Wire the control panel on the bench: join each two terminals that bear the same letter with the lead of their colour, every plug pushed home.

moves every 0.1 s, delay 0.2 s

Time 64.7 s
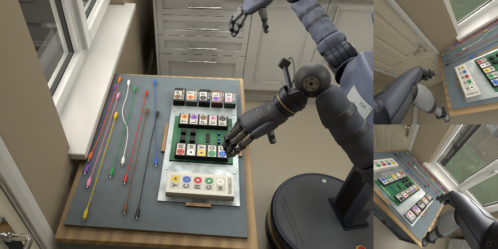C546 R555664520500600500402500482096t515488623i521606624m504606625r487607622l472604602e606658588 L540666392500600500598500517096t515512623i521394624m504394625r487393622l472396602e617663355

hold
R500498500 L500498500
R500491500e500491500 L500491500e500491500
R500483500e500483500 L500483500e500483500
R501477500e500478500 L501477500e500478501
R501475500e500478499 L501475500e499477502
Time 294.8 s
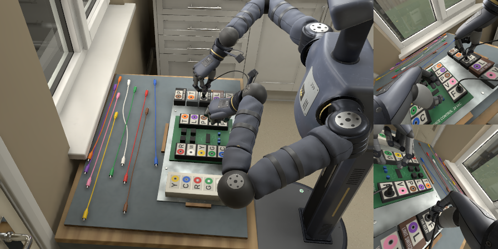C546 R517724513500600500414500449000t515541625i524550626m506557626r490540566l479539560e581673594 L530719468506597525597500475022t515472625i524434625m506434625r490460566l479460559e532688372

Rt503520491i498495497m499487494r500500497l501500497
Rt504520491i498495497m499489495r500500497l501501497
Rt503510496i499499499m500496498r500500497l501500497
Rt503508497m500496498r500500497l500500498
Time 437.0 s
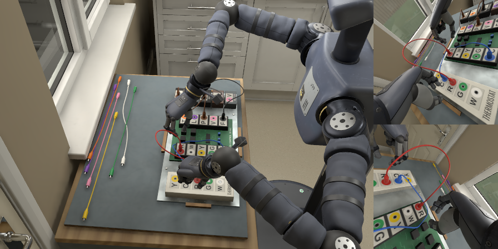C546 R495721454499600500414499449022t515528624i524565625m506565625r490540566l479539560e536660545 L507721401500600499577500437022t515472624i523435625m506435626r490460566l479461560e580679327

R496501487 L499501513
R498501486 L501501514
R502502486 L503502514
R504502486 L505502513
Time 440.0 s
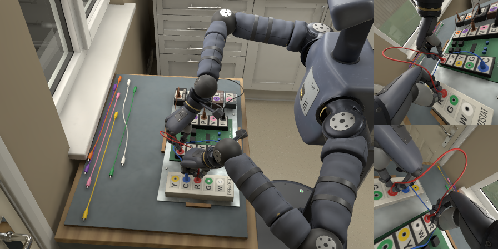C546 R495725442500600500414500449000t514538624i524554626m506547624r490540563l479539557e533663533 L509725413500600500577500437000t515465625i524449625m506450626r490460566l479461560e573684331

Rr500501498l500501498 Li498506498m500503499r500500497l501500497
Lt501493498r500500497
Ll500500498
Lr500500497l500500498
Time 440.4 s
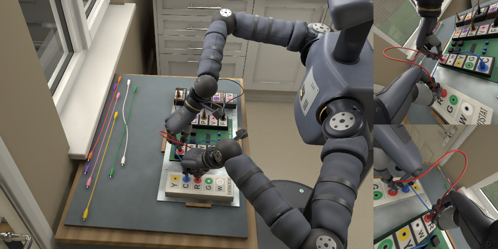C546 R495725442500600500414500449000t515539624i524554626m506547624r490541561l479540555e533663533 L510725413500600500577500437000t514461624i524452625m506453624r490460562l479461556e573684331

hold
Lt501493498r500499497l500499498
hold
hold
Lm500501499r500499499l500499499
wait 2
R500501501 L500500499r499499499
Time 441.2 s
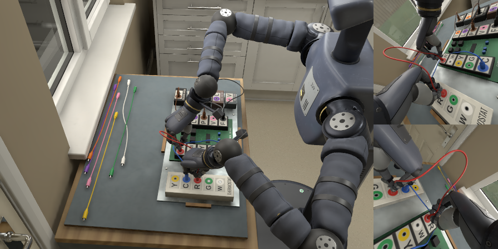C546 R495725442500600500414500449000t515539624i524554626m506547624r490541560l479540554e533663534 L509725413500600500577500437000t514460624i524452625m506454624r490459557l478459552e573684331

R501501502 L501500498
R502503502 L502502498
R502504502 L502503499
R501506502e500500500 L502504499
R500507502501500500500e500500500 L501505499t501492497i499504498m500502499r500499500
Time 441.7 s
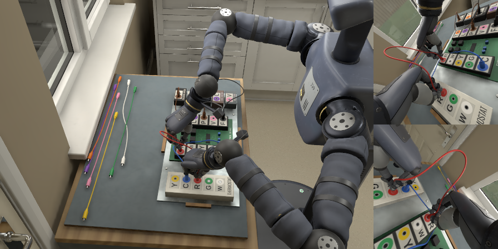C546 R495725443500600499414500449000t515539624i524555626m506547624r490541560l479540554e533663534 L510725412500600501577501437000t515460624i524452625m506453624r490458557l478459552e574684330

R500507502e500501500 Lt501491497i498505498r500499499l500499499
Re500501500 L499505500t501491497m500503499
Lt501491497i498505498
hold
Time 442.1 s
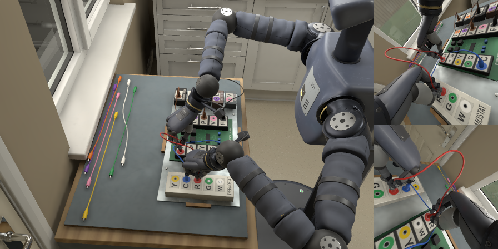C546 R496725443499600499414499449000t515539624i524555626m506547623r490541560l479540554e533663534 L510726412499600501577501437000t515459623i524453625m506454623r490457556l478458552e575684330

hold
hold
L500500500
L500496500
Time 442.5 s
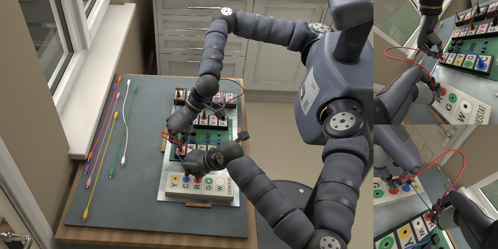C546 R496725443499600499414499449000t515539624i524555626m506547623r490541560l479540554e533663534 L510726412499600501577501437000t516459624i524452625m506454623r490457556l478458551e575684330

L499493500
L499492500
L499494501t499497498i499500500m500498500r500501502l501501502
Lt499506500i501491501m500489501r500502507
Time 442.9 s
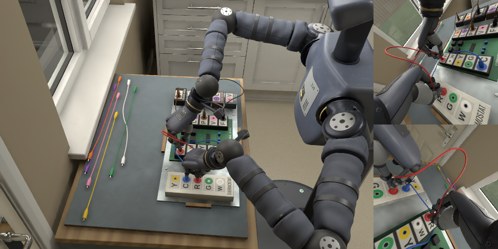C546 R495725443500600499414499449000t515539624i524555626m506547623r490541560l479540554e533662534 L510724411500600500577500437000t517458623i524453625m507454624r490457556l478458551e574683330

Lt499513501i501486501m500483501r500502506l501502507
Li500484500m501484501l500501504
L500501500i499489500m500491501r500500502
Lr500500502l500500502
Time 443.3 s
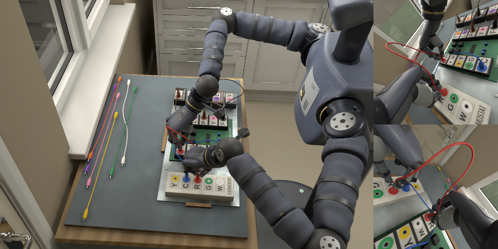C546 R495725443499600499414499449000t515539624i524555626m506547623r490541560l479540554e533662534 L510723412500600500577501437010t516467624i525442626m507441625r490459562l479460556e574683330

Li500499500r500500502
Lr500500502
L497503502r500500502
L496505503l500501501
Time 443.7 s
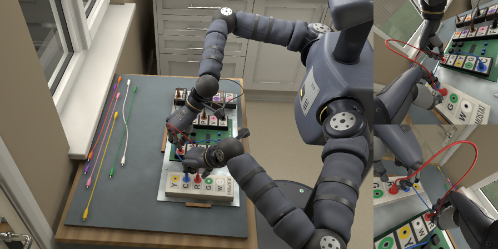C546 R495725443499600499414499449000t515539624i524555626m506547623r490541560l479540554e533662534 L511723412500600500577501437022t515471624i524434626m507435625r490459564l478460558e574683330

L497506502
L498507501
Ll501500500
L499503500m499499500
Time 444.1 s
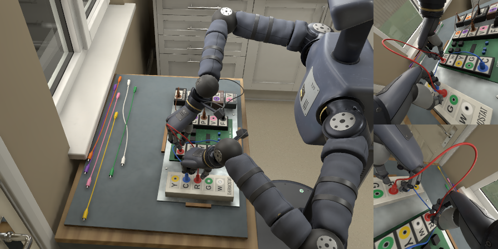C546 R495725443500600499414499449000t515539624i524555626m506547623r490541560l479540554e533662534 L510725413500600501577501437022t515471624i524435626m507435625r490460566l478461559e573684331

hold
hold
hold
L499502499
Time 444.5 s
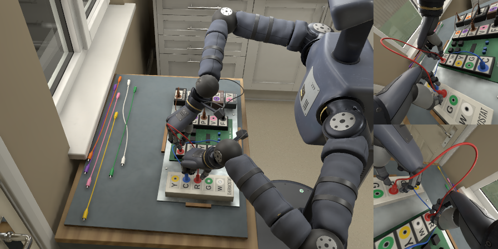C546 R496725443499600499414499449000t515539624i524555626m506547623r490541560l479540554e533662534 L509725413499600501577501437022t515471624i524435626m506435625r490460566l479461559e573684331

L498502498t500496500i500505500m500504500
Lt500495500i500506500
Lt500495500i500506500m500505500
Lt499496500i500506500m500505500
L499502499t499496500i500506500m500505500
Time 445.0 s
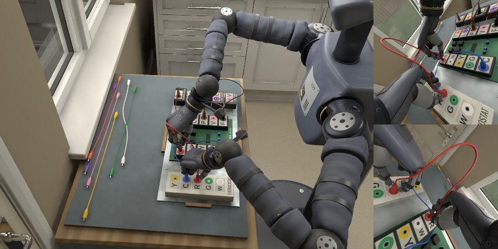C546 R496725443499600499414499449000t515539624i524555626m506547623r490541560l479540554e533663534 L509725413499600501577501436016t516468624i524438626m506437625r490460566l479461559e573684331

Lt500495500i500506500m500506500
Lt500501500i500507500m500506500
Li500507499m500506500
Li499502499m500506499
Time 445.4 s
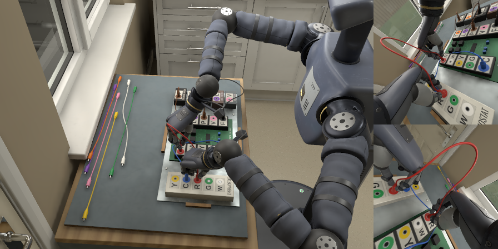C546 R496725443499600499414499449000t515539624i524555626m506547623r490541560l479540554e533663534 L509725412499600501577501437005t515464625i524446626m506442626r490460566l479461559e573684331

Lm500506500
Lm500505500
Lt500496499i500502499m500500499
Lt501490498i500505499m500502498r500500499l500500499
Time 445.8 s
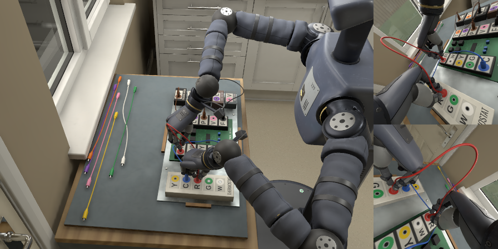C546 R495725443500600499414499449000t515539624i524555626m506547623r490541560l479540554e533662534 L509726412500600501577501437002t515467625i523451625m506450625r490460566l479461559e573685331

Lt501489497i499505498m500502498r500500497l500500497
Lt501491498
Lt501491497r500500497l501500497
Lr500500497
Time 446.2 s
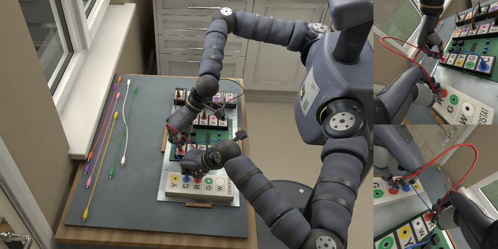C546 R495725443500600499414499449000t515539624i524555626m506547623r490541560l479540554e533662534 L509726412500600500577501437000t515464624i524452625m506451625r490460565l479461558e573684331

Ll501499498
Lt501492498r500500497l500500498
hold
Lr500499497l500500498
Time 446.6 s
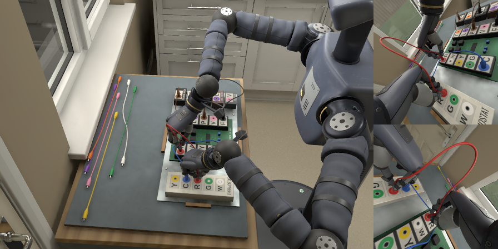C546 R495725443500600499414499449000t515539624i524555626m506547623r490541560l479540554e533662534 L509726412500600500577501437000t515463624i524451625m506451625r490460561l479460555e573684331

L499501500
hold
Lr500499499l500499499
hold
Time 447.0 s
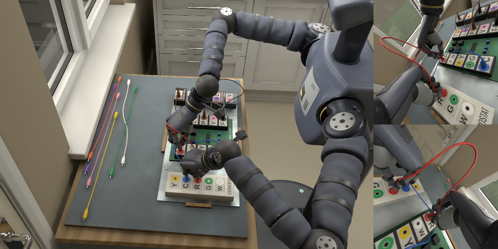C546 R495725443500600499414499449000t515539624i524555626m506547623r490541560l479540554e533662534 L509726412500600500577501437000t515463624i524451625m506451625r490459558l479460552e573684331

hold
L500503501
L500504502
L500506501i498506498m500503499r499499499l500499500
L500507500t501491497i498507498
L500507499t501490496m500503498
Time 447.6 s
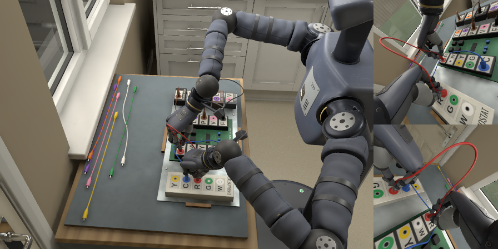C546 R496725443499600499414499449000t515539624i524555626m506547623r490541560l479540554e533662534 L509726413499600500577501437000t515462624i524451625m506451624r490458557l478459552e573685331

Lt501489496i497508497m499503498
Ll500500499
hold
hold
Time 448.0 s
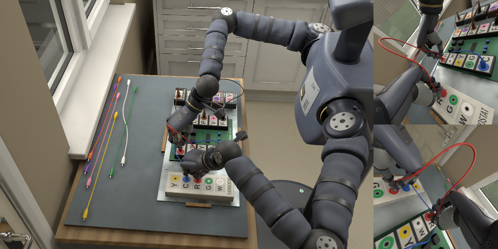C546 R496725443499600499414499449000t515539624i524555626m506547624r490541560l479540554e533663534 L509726413499600501577501437000t515462624i525451625m506453623r489457556l478458551e573685331

hold
R499509502
R499511502
R499513502l500500501
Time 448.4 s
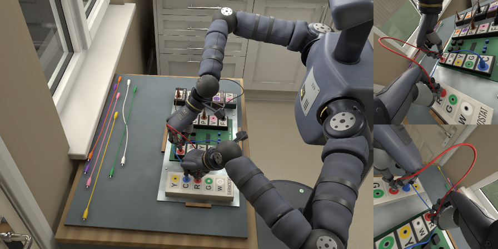C546 R496725443499600499414499449000t515539624i524555626m506547623r490541560l479540554e533663534 L509727412499600501577501437000t514461623i524453625m505454623r489457556l478458551e573685331

R499515503
R499515503r500500501
hold
Lt501495499i499502499m501500501r500500501l501500501
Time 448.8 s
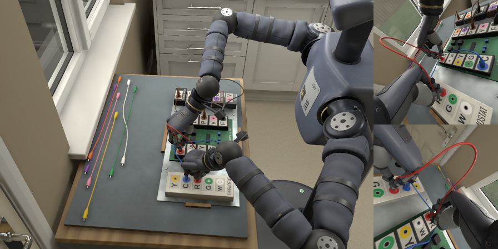C546 R496727443499600499414499449000t515539624i524555626m506547623r490541560l479540555e533663534 L510727412499600500577501437000t514460623i524455624m505454623r489457556l478458551e573685331

hold
Lt501495499r500501502l501501503
L499506500r500501503
L500507500
L501509500l501501502
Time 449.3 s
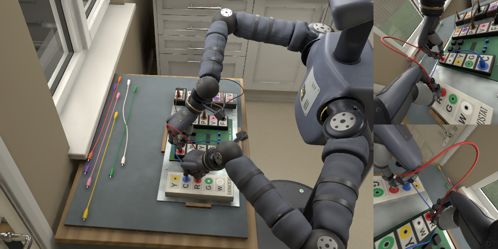C546 R496727443499600499414499449000t515539624i524555626m506547623r490541561l479540555e533664534 L510727412499600500577501437000t515460624i524454624m506454624r490458558l478459553e573685331

L500510500r500500501
L499510500
hold
hold
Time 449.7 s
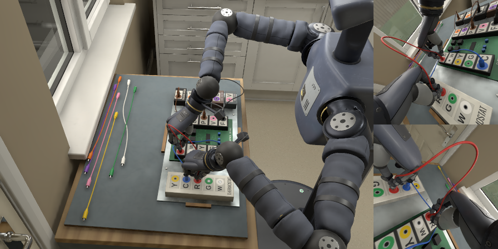C546 R496727443499600499414499449000t515539624i524555626m506547623r490541561l479540555e533664534 L510727412498600501577502437000t515460624i524454624m506454623r490458560l479460555e574685330

R500506501t501506499i499496499m500501501 L499503500
R500503500t500499500i499502500m500508502r500500502l500500502 L499497500
R500501500t500491500i500508500m501515502r500499503l501498503 L499494500
R500499500t500489500i500510500m500518502r500499503 L500491501500500500500l500500499
R500497500t500490500i500509499m500515501l500499502 L500492500t500499500i500497501m500496501r500500501l500500501
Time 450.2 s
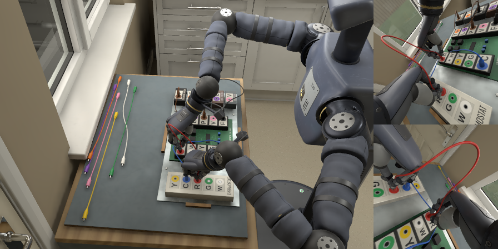C546 R496727443500600500414500449000t515538624i524556626m506550624r490541562l478540556e533663534 L510726412500600500577500437000t515460624i524454624m506454624r490458561l479460555e574685330

R500495500t500496500i500504499m500506500r499500502 L500495501t500506500i502488502m501487501r500501503
R500495502i500501500m500501500 L500497500t500511501i501482502m501483501r500502504
R499495503 L500497499t500511501i500484501m500486501l500500502
R498493506m500499500 L498496497i499489500r500500502
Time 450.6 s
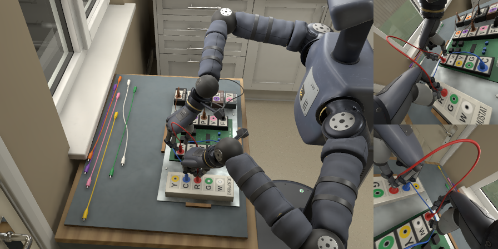C546 R496725443500600500414500449023t515528624i524566625m506567625r490540565l478539559e533663534 L510724412500600500577500437001t515463624i524449626m507445625r490459562l478460556e574684330

R497492509 L497496494r500500502l500500502
R496493513 L495496488
R497494516 L493497483r500500501l501500501
R499494519 L495496479l501500501
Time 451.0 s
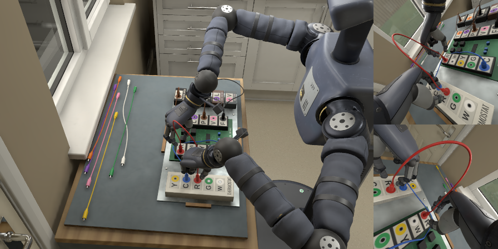C546 R495722446500600500414500449023t515528624i524566625m506566625r490540566l478539559e534661537 L509722410500600500577500437022t515471625i524435626m506435626r490460566l478460558e574683330

R502493522e507493519 L498494477
R505491524e509491522 L501491476l500501501
R507490524 L502490476
R506493519 L502492480
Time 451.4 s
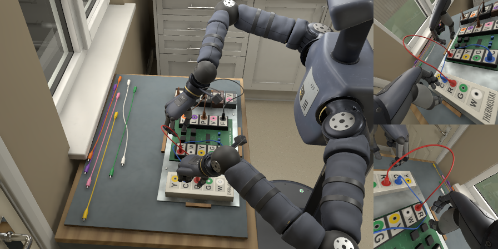C546 R494719455500600500414500449023t515528624i524566625m506566625r490540566l478539559e536659544 L507720401500600500577500437022t515472625i523434626m506435626r490460566l479460559e579680328

R503495513 L502495486
R501498507 L501498493
hold
hold
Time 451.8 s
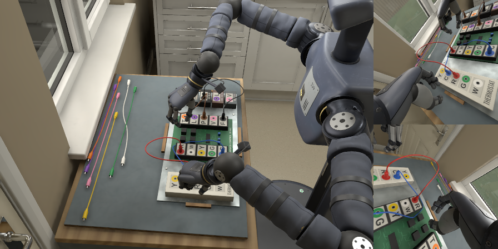C546 R497716462500600500414500449023t515528624i524566625m506566625r490540566l478539559e540658552 L508716393500600500577500437022t515472625i523434626m506435626r490460566l478461560e586676325

hold
hold
hold
hold
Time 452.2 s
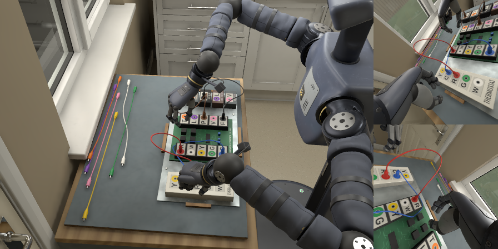C546 R497716463500600500414500449023t515528624i524566625m506566625r490540566l478539559e540657553 L508716393500600500577500437022t515472625i523434626m506435626r490460566l478461560e586676325

Lt500501500i500498500m500500499
Lt500509501i499488502m499509493
Lt500524502i497474502m499519477
Lt500534500i494467499m499520462
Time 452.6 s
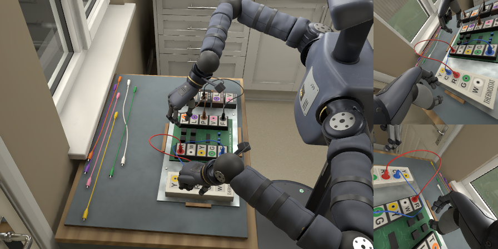C546 R497716463500600500414500449023t515528624i524566625m506566625r490540566l478539559e540657553 L508716393500600500577500437023t515473625i523433626m506436625r490460566l478461560e586676325

Lt500530497i494474496m502510465
Li495486496m501501476
Lm500500488
hold
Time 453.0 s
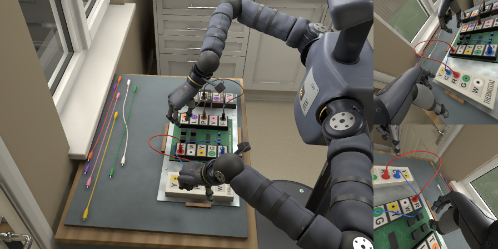C546 R497716463500600500414500449023t515528624i524566625m506566625r490540566l478539559e540657553 L508716393500600500577500437066t515508624i517397625m506457583r490460566l478461560e586676325

Lm500501497
hold
Rt500499500i500502500m500499500
Rt500491502i499512502m499492494
Rt500476502i497526502m499479476
